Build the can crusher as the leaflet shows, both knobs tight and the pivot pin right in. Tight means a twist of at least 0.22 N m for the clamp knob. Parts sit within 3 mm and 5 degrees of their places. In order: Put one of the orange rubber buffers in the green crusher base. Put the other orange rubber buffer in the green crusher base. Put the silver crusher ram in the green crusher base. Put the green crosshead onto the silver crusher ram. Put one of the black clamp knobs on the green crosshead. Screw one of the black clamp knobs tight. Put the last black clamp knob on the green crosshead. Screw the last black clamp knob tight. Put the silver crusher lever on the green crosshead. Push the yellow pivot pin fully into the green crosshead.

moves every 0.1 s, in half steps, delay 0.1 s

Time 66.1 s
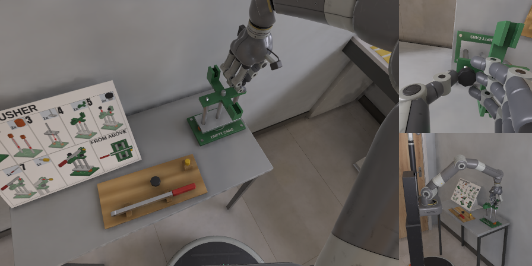C561 R541637377500600499414500449027t500476675i530517676m500527679r470518676e565531289

hold
hold
R502504500
R502510500
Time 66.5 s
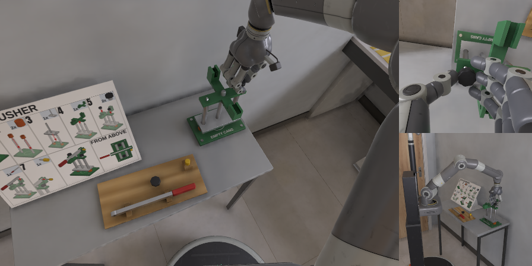C561 R541637377500600500414500449027t500476675i530517676m500527679r470518676e565531289

R502512500
R500510500
hold
hold
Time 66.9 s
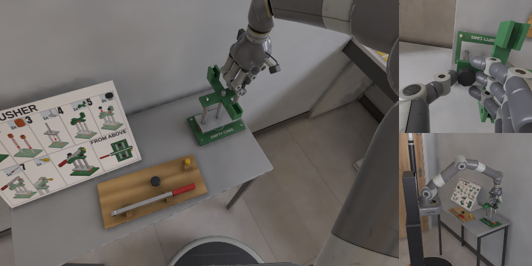C561 R542639377500600500414500449027t500475675i530517676m500526678r470518676e565531289

R500502500
hold
R500502500500504500500t500511497i500498500m500486496r500498500
R500502500500522500500t500517494i500495499m500483495r500495499
R500502500500546500500
R500502498500574500500m500482494
